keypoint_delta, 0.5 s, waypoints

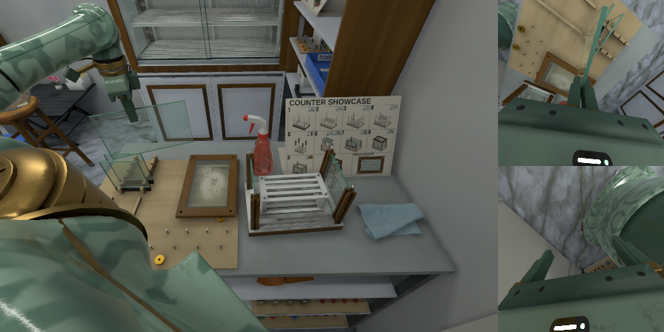R 158 877 -284, 1 100 1, -91 1 42, 110. L -318 338 533, 0 100 -1, -36 1 93, 5. Base. Camera 1518, 0 71 71, 100 0 0

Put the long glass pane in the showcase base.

R500500500 L693483521504500496496500504 B500500500
